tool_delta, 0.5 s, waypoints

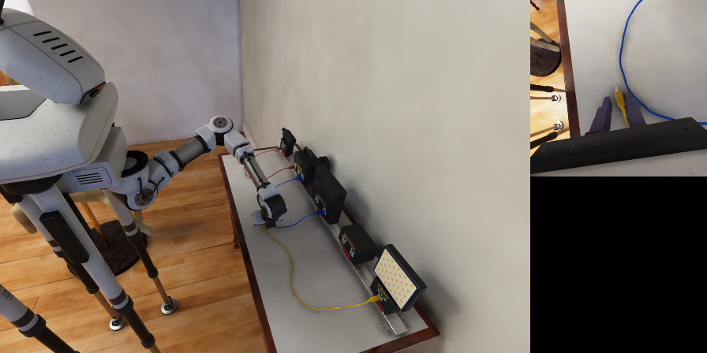R 10 774 696, -15 86 48, 96 0 28, 25. Base. Camera 805, 1 62 79, 100 -2 0

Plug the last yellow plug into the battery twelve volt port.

R496500512500500500475 B500500500
